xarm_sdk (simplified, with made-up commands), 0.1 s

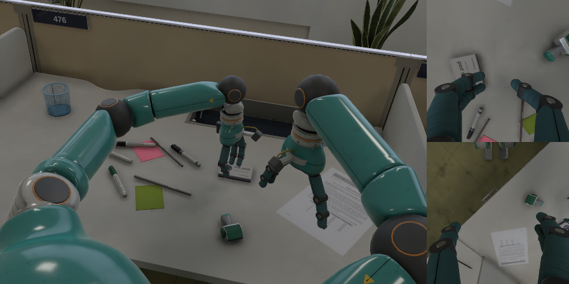R 507 -1 1001, 0 0 -100, 0 100 0, 126, tips 0 -75 146, 12 74 147, -12 74 147. L 623 302 833, 3 -8 -100, -91 -42 1, 44, tips 0 31 145, 12 -30 146, -12 -29 147. Camera -46 -375 1576, 54 61 -57, 78 -63 6
right.set_servo_cartesian([507.0, -0.8, 1000.6, 180.0, 0.1, 179.9])
right.set_gripper_position(850)
right.move_thumb(0.0, -74.9, 145.6)
right.move_index(11.5, 73.6, 146.7)
right.move_middle(-11.5, 73.6, 146.7)
left.set_servo_cartesian([622.9, 302.3, 833.3, 179.3, -5.0, -65.0])
left.set_gripper_position(295)
left.move_thumb(0.0, 31.2, 145.1)
left.move_index(11.5, -29.9, 146.4)
left.move_middle(-11.5, -29.4, 147.2)

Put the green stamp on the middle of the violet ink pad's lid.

right.set_servo_cartesian([506.9, -0.7, 1000.4, 180.0, 0.1, 180.0])
left.set_servo_cartesian([604.1, 281.4, 839.4, 179.7, -4.1, -73.5])
left.set_gripper_position(301)
left.move_thumb(0.0, 31.9, 145.2)
left.move_index(11.5, -30.6, 146.6)
left.move_middle(-11.5, -29.7, 147.1)
